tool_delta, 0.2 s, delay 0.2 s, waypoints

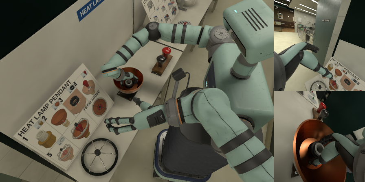R -46 861 628, 0 100 -1, 92 0 40, 60, tips 13 3 104, 18 76 106, 3 75 105. L -34 421 220, -68 53 52, 66 13 74, 81, tips 13 10 103, 18 -89 104, 3 -89 105. Base. Camera 935, 0 83 56, 100 0 0

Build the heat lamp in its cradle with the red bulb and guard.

R499500500499500401501t500500500i501500500m500500500 L501501500500500500500 B500500501
